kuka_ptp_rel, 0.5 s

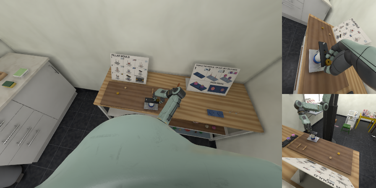R joints 46 14 89 37 -96 -78, 496 -247 149, 0 0 -100, 78 62 0, 33, tips 19 30 149, 31 82 150, 8 82 150, -13 49 79. Torso joints 834. Camera 97 -13 979, 51 -10 -86, -19 -98 0

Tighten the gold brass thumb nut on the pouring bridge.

PTP_REL {A1 -1.32, A2 6.55, A3 -9.56, A4 0.03, A5 -9.28, A6 -17.48}
